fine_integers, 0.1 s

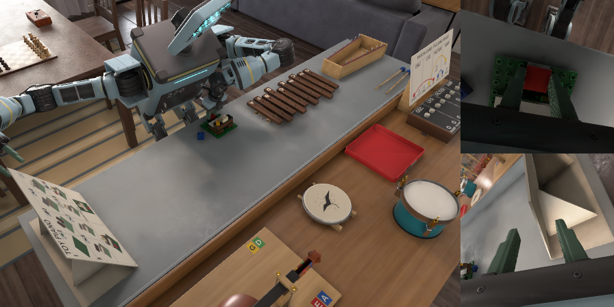R 281 -752 236, 79 36 -49, 9 -86 -50, 48. L 259 45 44, -25 -2 -97, -12 99 1, 31. Base. Camera 1292 -659 1039, -55 44 -71, 62 79 0
28082,-75247,23583,-23421,2082,-11952,4834,25927,4495,4359,1695,-28819,142,3064,0,0,0

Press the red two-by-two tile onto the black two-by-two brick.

28093,-75265,23587,-23421,2082,-11950,4834,25989,4573,3959,1699,-28819,144,0,-1,-2,0
